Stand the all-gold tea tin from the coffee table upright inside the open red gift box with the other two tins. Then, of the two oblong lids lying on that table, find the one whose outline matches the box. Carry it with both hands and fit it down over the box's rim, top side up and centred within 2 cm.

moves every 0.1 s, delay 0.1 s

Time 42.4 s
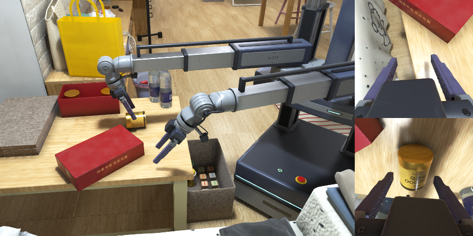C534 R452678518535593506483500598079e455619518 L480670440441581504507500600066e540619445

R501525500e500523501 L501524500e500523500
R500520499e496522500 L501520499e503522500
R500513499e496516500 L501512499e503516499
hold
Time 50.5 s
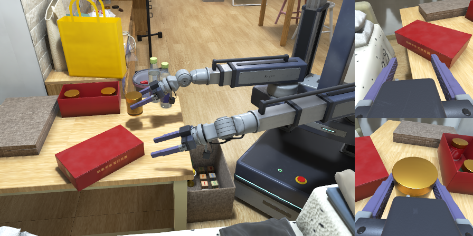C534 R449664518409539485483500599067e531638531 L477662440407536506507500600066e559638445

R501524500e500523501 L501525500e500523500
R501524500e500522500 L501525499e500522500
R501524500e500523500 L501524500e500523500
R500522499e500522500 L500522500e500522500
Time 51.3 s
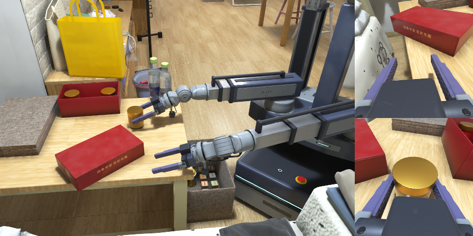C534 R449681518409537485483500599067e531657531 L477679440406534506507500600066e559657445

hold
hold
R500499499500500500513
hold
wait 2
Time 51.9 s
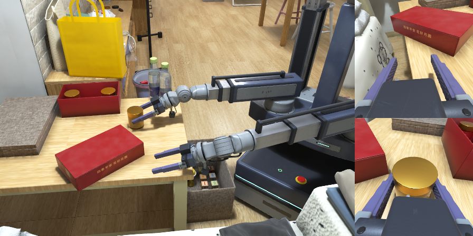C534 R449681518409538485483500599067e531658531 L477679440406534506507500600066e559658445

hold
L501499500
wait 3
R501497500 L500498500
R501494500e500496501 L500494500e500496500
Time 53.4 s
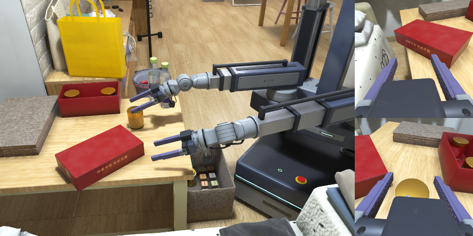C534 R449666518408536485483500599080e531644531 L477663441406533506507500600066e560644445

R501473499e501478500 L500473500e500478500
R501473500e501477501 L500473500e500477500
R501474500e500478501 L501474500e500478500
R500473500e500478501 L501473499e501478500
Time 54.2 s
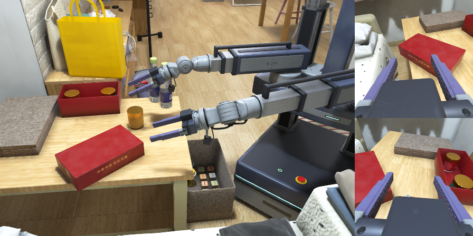C534 R449645518408536485483500599080e531624531 L477643440406532506507500600066e560624445

R501473499e500478500 L501473500e500478500
R500473499e500477500 L501473500e501477500
R500474500e500478501 L501474500e500478500
R500477500e499478501 L500477499e499478500
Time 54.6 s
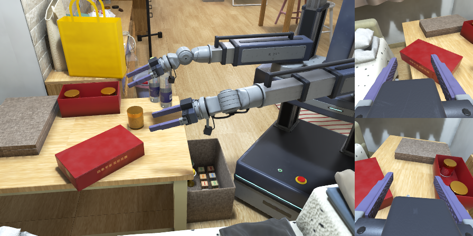C534 R449635518408536485483500599080e531614531 L477633440406532506507500600066e560614445

R501482500e499479500 L500482499e498479500
R501488499e499487500 L500488500e499487500
hold
L501499500
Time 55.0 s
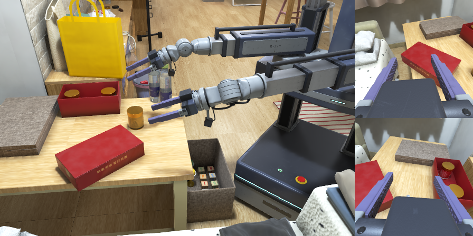C534 R449629518409538485483500599080e531606531 L477627440406534506507500600066e559606445

R500499500
hold
hold
R501505500501500497500 L501503499500500498500
R501513500501500493500 L501507499500500496500
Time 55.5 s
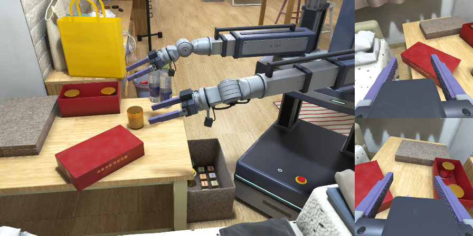C534 R449629518409538485483500599080e531606531 L477627440406534506507500600066e560606445

R501521500502500489500 L501512500500500494500
R501527500502500486500 L501516500499499492500
R501531500503500483500 L501518500499499490500
R502532500503501482500 L502519499499499490500
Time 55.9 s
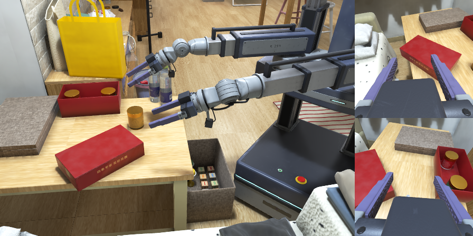C534 R449638518415551486483500599080e527606530 L477632440410542505506500600066e558606445

R502531500503501481500 L502520499499500489500
R503529500503501481500 L502520499499500489500
R502527500503500481500 L502519499499500489500
R503525500503500481500 L503518500498499489500
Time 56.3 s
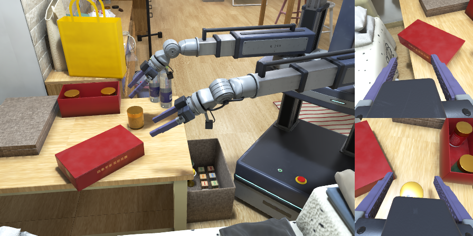C534 R450651518432572489485501599080e517606528 L478641440417556504506501600066e554606445

R503523501503501481500 L502517500498499489500
R503520501504501482500 L502516500499500490500
R503517500504501481500 L502516499499500489500
R503515500503501482500 L503515499499499489500
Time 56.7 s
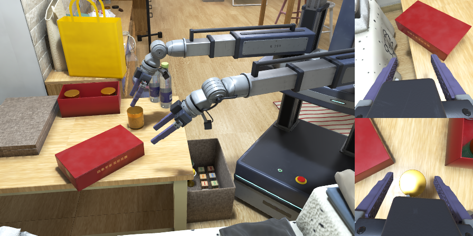C534 R451661518454589493486501599080e504606526 L479648440427568502505503600066e548606446

R503511500503501484500 L503513499499499491500
R503508500502500486500 L503510499499500492500
R502504500502500490500 L502507500499500494500
R501502501501500493500 L501504500500500496500
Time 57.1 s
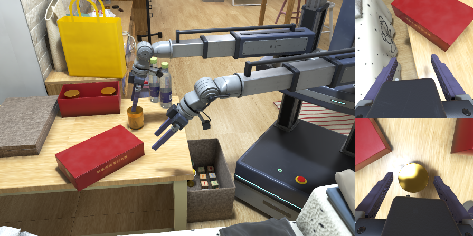C534 R452667518477597497487500599080e491606524 L480654440437577500505504600066e543606447

L501501500500500498500
R501499500
hold
hold
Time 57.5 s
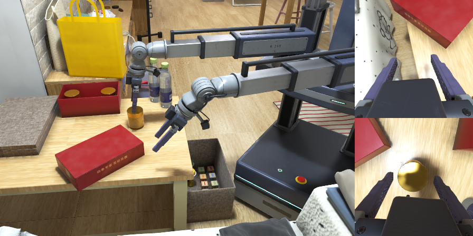C534 R452668518483598497487500599080e488606524 L480656440440580500505504600066e542606447

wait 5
R501501500 L500501500
R501507500e499509499 L500507500e499509500
R500516500e499516499 L500516500e499516500
R500523499e498522499 L501523499e498522500
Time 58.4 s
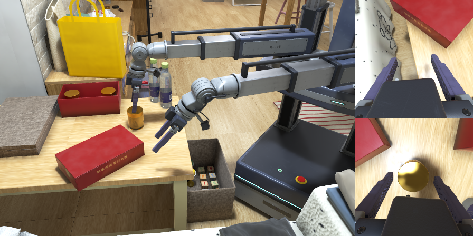C534 R452669518483598497487500599080e488607524 L480657440440580500505504600066e541607447

R500527499e497523499 L501527499e497523500
R501527500e498523499 L501527500e497523500
R501524500e500522500 L500523500e500522500
R501518500e501520500 L501516500e503520500
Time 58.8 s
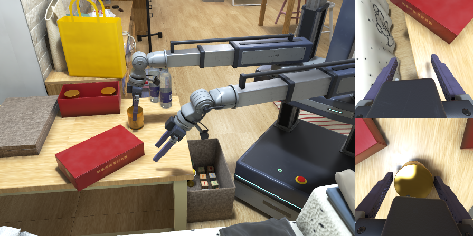C534 R452679518483599498487500599080e487617523 L480668440441581500505504600066e541617447

L501507500
hold
hold
hold
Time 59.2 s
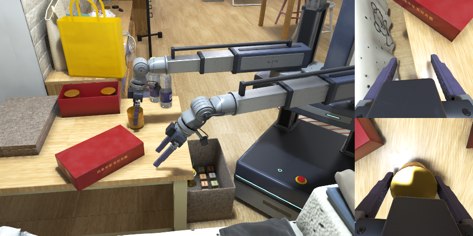C534 R452684518483598497487500599080e488622524 L480672440440580500505504600066e541622447

R500499500500500500495
hold
hold
R501499500500500500495
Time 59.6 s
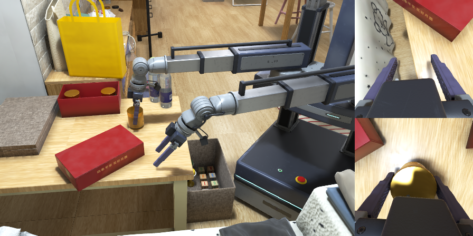C534 R452684518483598497487500599075e488622524 L480672440440580500505504600066e541622447

hold
R501499500500500500495
hold
R501499500501500500495
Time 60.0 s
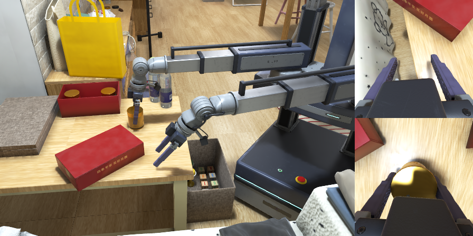C534 R452684518483599497487500599070e488622524 L480672440440580500505504600066e541622447

hold
hold
R500498500
R500494500e500496500 L501495499e500496500
R500487500e501489500 L501487499e500489500
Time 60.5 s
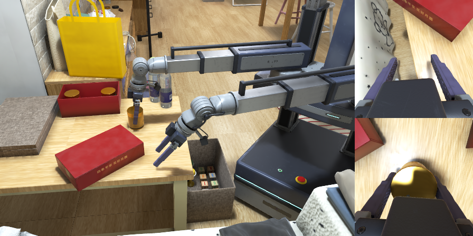C534 R452684518483599498487500599069e488622523 L480672440440580500505504600066e541622447

R501479499e501481500 L501479500e500481500
R501473499e502478501 L500473500e502478500
R501468500e504477501 L500469500e504477500
R501468500e504477501 L501470500e504477500
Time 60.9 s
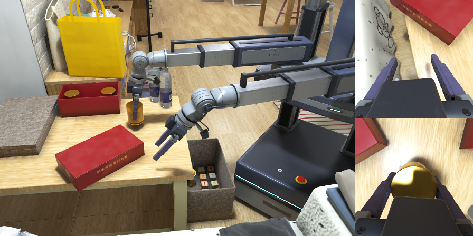C534 R452676518483598498487500599069e488615523 L479664440439579500505504600066e542615447

R501469500e502477501 L501471500e502477500
R500469500e501478501 L501472499e501478500
R500469500e500477501 L501473499e500477500
R500470500e501478501 L501473500e500478500
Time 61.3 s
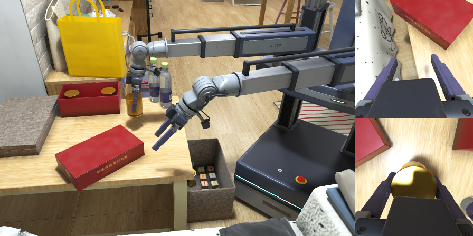C534 R452666518482598498487500599069e488605523 L480653440438579500505504600066e542605447

R501469500e501478501 L500473500e500478501
R501472500e501478500 L500474500e499478500
R501477499e498479500 L501480500e496479500
R501486499e498488500 L501489500e497488500
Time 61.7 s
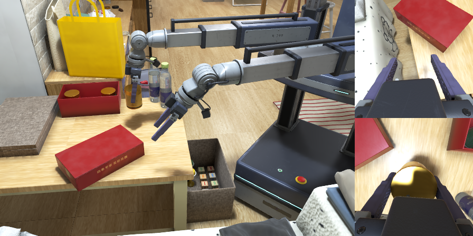C534 R452656518483598498487500599069e488595523 L479643440439579500505504600066e542595447

hold
hold
hold
R500498500
hold
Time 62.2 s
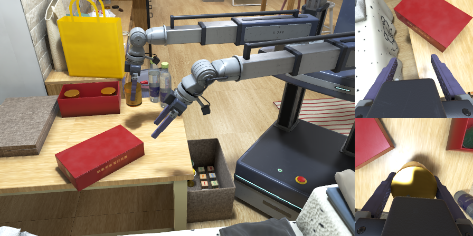C534 R452654518483599498487500599069e488592523 L479642440440580500505504600066e541592447

R495498504
R487498509
R477498516
R469498521500501500500
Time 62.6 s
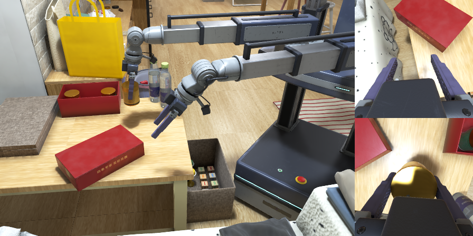C534 R448654521483599498487500599069e485592525 L480642440440580500505504600066e541592447

R463498526
R459498528
R457498529500500501500
R458498529
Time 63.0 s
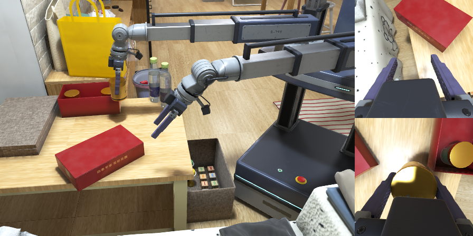C534 R432654532483599498488500599069e470592534 L479642440440580500505504600066e541592447

R458498530
R457498529500501500500
R457498529
R458498529
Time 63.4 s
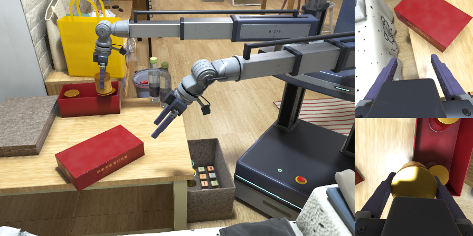C534 R414654545483599498488500599069e452592545 L480642440440580500505504600066e541592447

R461497527
R466497523
R475497517
R483497512
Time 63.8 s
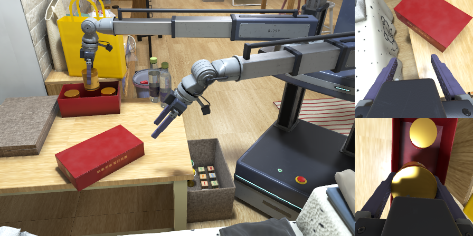C534 R398654556483599498489500599069e435592555 L480642440440580500505504600066e541592447

R492497507
hold
hold
hold
R500500499 L501501500
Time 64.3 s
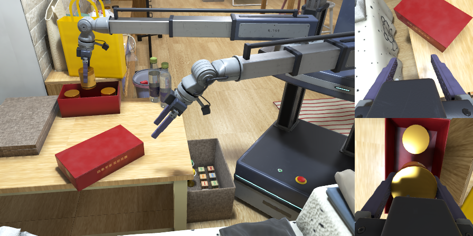C534 R395654559483599498489500599069e431592558 L480642440440580500505504600066e541592447

R500506499e499508499 L501507500e500508500
R500513500e500516500 L500514500e500516500
R501520500e499520500 L500521500e498520500
R501526500e498522500 L501527500e496522500
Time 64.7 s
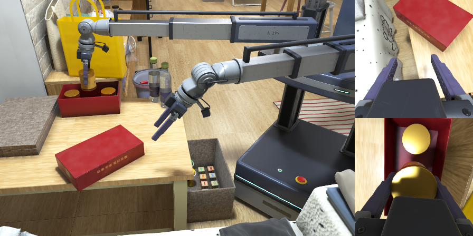C534 R395657559483599498489500599069e430595558 L480645440440580500505504600066e541595447

R501527500e498523500 L501528500e496523500
R500527500e498523500 L501527500e497523500
R501527500e499523500 L501525500e499523500
R501526500e500522500 L501524499e499522500
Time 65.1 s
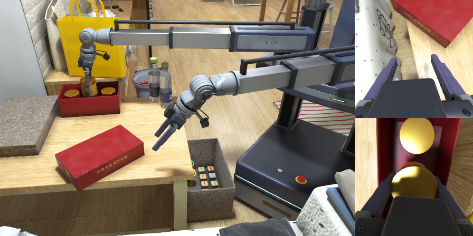C534 R395667559484599498489500599069e430605558 L480656440441581500505504600066e540605447

R501526500e500522500 L500524499e499522500
R500526500e499523500 L500525500e498523500
R500524500e500523500 L501523500e500523501
R500518499e502521500 L501517500e504521501
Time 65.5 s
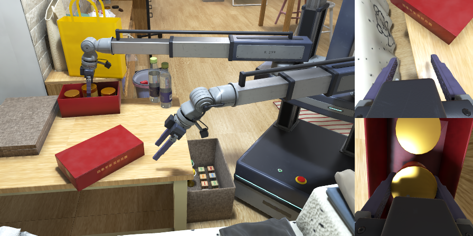C534 R395677559484599498489500599069e430615558 L479666440441581500505504600066e541615447

R501509499e502512500 L501509500e503512500
hold
hold
hold
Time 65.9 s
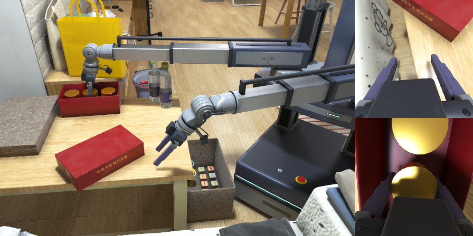C534 R395683559483598498489500599069e430621558 L480671440440580500505504600066e541621447

hold
R500498500500501500511
hold
R501498500
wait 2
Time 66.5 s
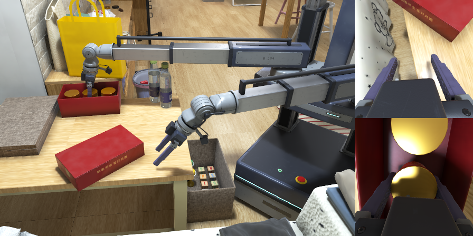C534 R395683559483599498489500599069e430621558 L480671440440580500505504600066e541621447

hold
hold
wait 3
R500497500 L500497500
R500492500e500494500 L500493500e500494500
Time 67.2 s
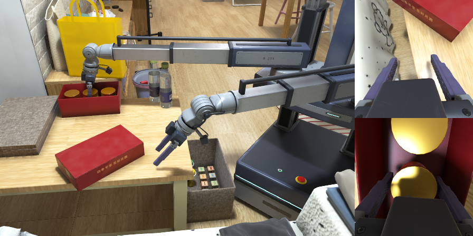C534 R395683559483599498489500599080e430621558 L480671440440580500505504600066e541621447

R501484500e500486500 L501485500e500486500
R501475500e502480500 L501476500e501480500
R501470500e502477500 L501471499e503477500
R500468500e502477500 L500470499e503477500
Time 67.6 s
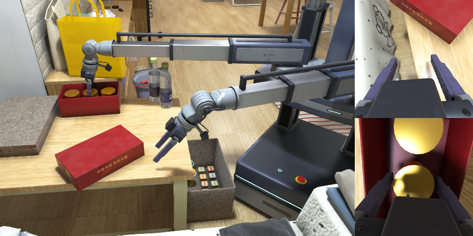C534 R395678559483599498489500599080e431616558 L480666440439580500505504600066e542616447

R500469500e502478500 L500471500e502478501
R500469500e501478500 L501472500e501478501
R501473500e499477500 L501476500e498477500
R501481500e498483500 L501485500e496483500
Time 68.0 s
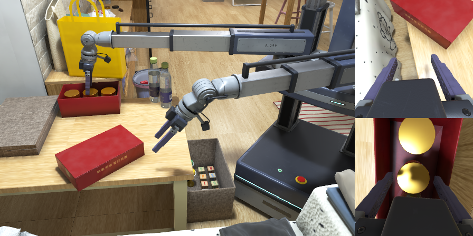C534 R395668559482598498489500599080e431606558 L480655440438579500505504600066e542606447

hold
hold
hold
hold
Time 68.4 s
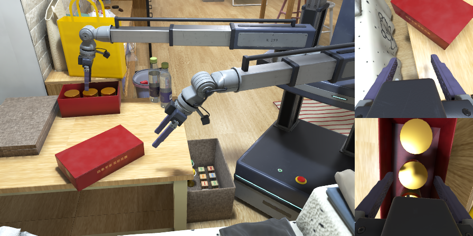C534 R395663559483599498489500599080e430601558 L480652440440580500505504600066e541601447

hold
R508499482501500497495
R516500465501500495500
R521500457501499493500
